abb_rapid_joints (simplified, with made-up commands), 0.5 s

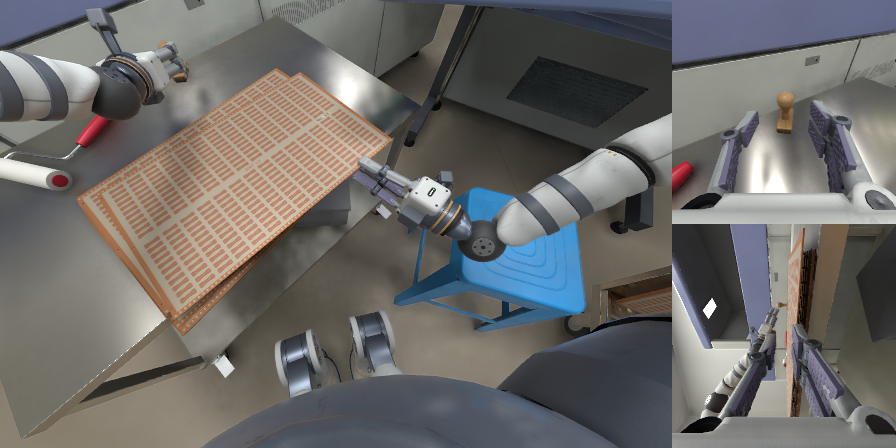R joints 115 58 30 128 100 -70 46, 400 -143 616, 81 59 0, 0 0 -100, 20. L joints 137 21 34 70 2 32 138, 762 217 665, 94 -2 -33, -3 -100 -1, 65. Torso joints 244. Camera 164 -16 970, 37 -10 -92, -27 -96 0
T_ROB_R: MoveAbsJ [114.6,58.1,29.6,128.1,100.2,-70.3,45.7], v10, fine, tool0;
T_ROB_R: g_MoveTo 20.0;
T_ROB_L: MoveAbsJ [136.5,20.6,34.2,69.8,2.5,32.5,137.6], v10, fine, tool0;
T_ROB_L: g_MoveTo 64.7;
Set_torso [243.6];

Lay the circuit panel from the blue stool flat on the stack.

T_ROB_R: MoveAbsJ [114.7,51.5,35.0,123.8,107.6,-69.0,46.3], v100, fine, tool0;
T_ROB_L: MoveAbsJ [135.1,19.5,35.1,68.6,2.5,34.2,137.9], v20, fine, tool0;
